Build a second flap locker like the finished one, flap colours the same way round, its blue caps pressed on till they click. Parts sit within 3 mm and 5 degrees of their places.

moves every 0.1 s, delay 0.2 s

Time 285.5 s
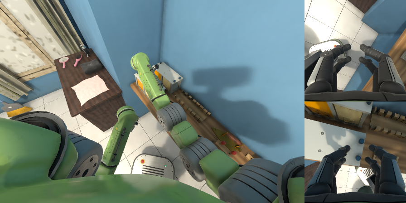C557 R503637372535592519573487433015t518502650i518533655m482528654r482472655e515598293 L462667314492597524544482588020t519518647i518482647m482482647r482518646e440629230

Rt500519488i500487499r500508500
Rt499512491i500483499m500493499r500507499
Rt495505495i500473491m500492493r500508493
Rt489493500i500474476m500493479r500508477
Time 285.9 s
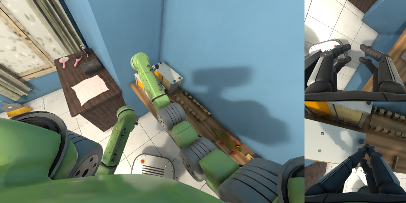C557 R503637373535592519573487433000t518523644i518532658m482512655r482487656e515598293 L462667314492597524544482588020t519518647i518482647m482482647r482518646e440629230

Rt486484501i500481458m500497461r500500461
Rt487477502i500484456m500504461r500498461
Rt494487501i500495472m500506473r500496475
Rt496492500i500504489r500500487
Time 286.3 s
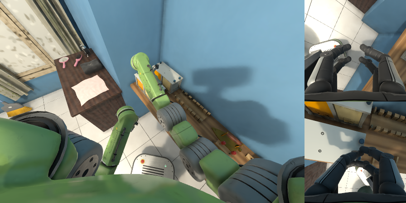C557 R503637373535592519573487433000t504506646i518509622m482506621r482492621e515598293 L462667314492597524544482588020t519518647i518482647m482482647r482518646e440629230

Ri500503496r500496497
Ri500501496m500501498r500498497
R501499498501500502500
R502499496503499505500
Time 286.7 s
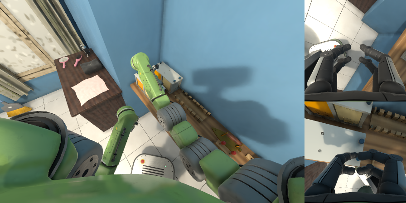C557 R503637373535592519573487433000t500498646i518512610m482511609r482490610e515598293 L462667314492597524544482588020t519518647i518482647m482482647r482518646e440629230

R503500494505499509500t500501501i500499500
R504500492507498513500i500499499
R505500491508498516500
R505501490508498517500t501501500
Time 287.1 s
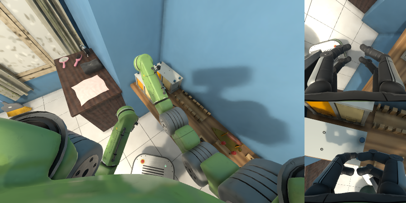C557 R503637371522594527575501434000t500499646i518512609m482511608r482489608e520605288 L462667314492597524544482588020t519518647i518482647m482482647r482518646e440629230

R505501491508498517500
R504501491508497517500
R503501492507498515500
R503500493506499512500
